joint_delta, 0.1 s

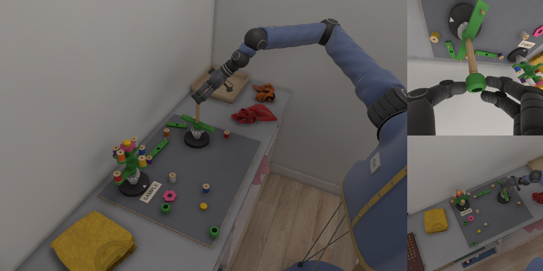R joints 114 76 -106 120 -57 -14 46, 791 -445 267, 67 14 -73, 1 98 20, 28, tips 0 -26 158, 15 27 161, -15 22 159. Torso joints 624. Base. Camera 595 651 987, 10 -75 -65, -98 -17 4

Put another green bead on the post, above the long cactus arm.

R493502499500507496496486t500503499i500494498m500500500 B500500500
